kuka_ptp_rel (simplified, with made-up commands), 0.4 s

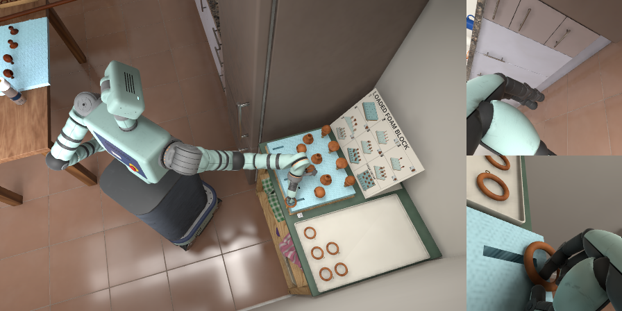R joints 38 17 70 83 -11 -143 139, 247 -623 881, -4 -2 -100, -97 -26 5, 2, tips 14 28 91, 16 48 92, 5 37 57. L joints -57 17 0 109 6 0 -6, 83 384 692, 17 29 -94, -98 8 -16, 81, tips 13 10 103, 18 -89 104, 3 -90 105. Torso joints 286. Base. Camera -207 -668 2216, 33 26 -91, 57 -82 -3

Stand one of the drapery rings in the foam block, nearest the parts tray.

R: GRIP(11.4)
R: SET_thumb({thumb_x -0.1, thumb_y -5.6, thumb_z 0.1})
R: SET_index({index_x -1.1, index_y 7.4, index_z 0.2})
R: SET_middle({middle_x 0.0, middle_y 0.0, middle_z 3.9})
